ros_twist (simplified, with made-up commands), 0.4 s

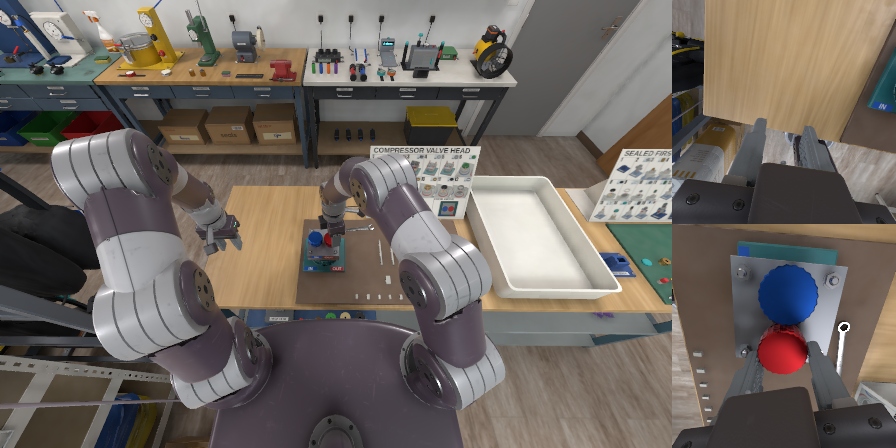R 461 9 147, -1 1 -100, 97 25 0, 49. L 387 319 216, 2 0 -100, 4 -100 0, 37. Base. Head 0 55. Camera 15 1 861, 57 0 -82, 0 -100 0

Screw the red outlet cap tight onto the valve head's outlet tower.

right_twist: {linear: {x: -0.015, y: 0.003, z: 0.000}, angular: {x: -0.03, y: 0.01, z: -1.82}}
right_gripper: {position: 0.040}
left_twist: {linear: {x: 0.000, y: 0.000, z: 0.000}, angular: {x: 0.00, y: 0.00, z: 0.00}}
left_gripper: {position: 0.037}
cmd_vel: {linear: {x: 0.000, y: 0.000}, angular: {z: 0.000}}
head: {pan: 0.00, tilt: 0.00}
